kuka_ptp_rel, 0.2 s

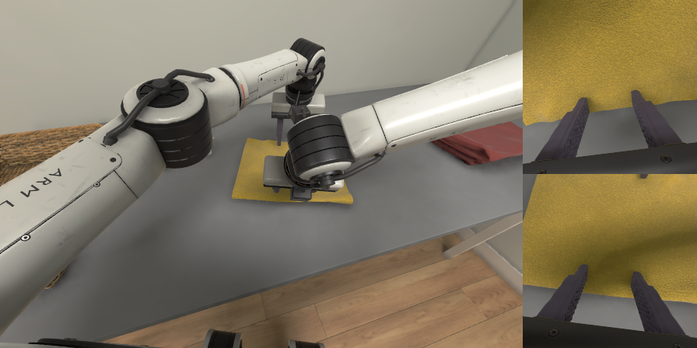R joints 118 17 -114 120 -104 69 106, 454 -38 814, 50 1 -87, 0 -100 0, 63. L joints 96 -17 -98 22 -88 80 -141, 653 -38 810, 26 0 -97, 0 100 0, 62. Torso joints 200. Base. Head 6 46. Camera 150 8 1170, 69 7 -72, 10 -100 0

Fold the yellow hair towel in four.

R: PTP_REL {A1 -0.50, A2 -0.82, A3 -0.37, A4 -0.51, A5 -0.41, A6 0.18, A7 0.24}
L: PTP_REL {A1 -0.75, A2 -1.60, A3 -0.04, A4 -3.27, A5 -0.03, A6 -0.33, A7 -1.62}
